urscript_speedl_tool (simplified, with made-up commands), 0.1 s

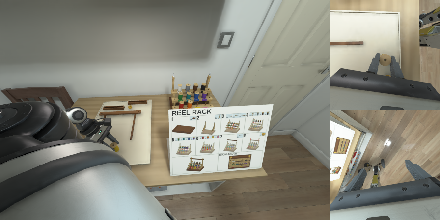R 464 284 -19, 0 100 0, 77 0 -64, 110. L -239 475 261, 41 91 -7, -17 0 -99, 29. Base. Head 40 43. Camera 548, 0 68 73, 100 0 0

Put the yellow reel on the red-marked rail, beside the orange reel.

right: speedl(in_tool([0.000, 0.000, 0.000, 0.00, 0.00, 0.00]), a=5)
right: rq_move(0)
left: speedl(in_tool([0.149, -0.111, -0.007, 0.20, -0.02, -0.43]), a=5)
left: rq_move(212)
set_base([0.000, 0.000, 0.00])
set_head([0.00, 0.00])
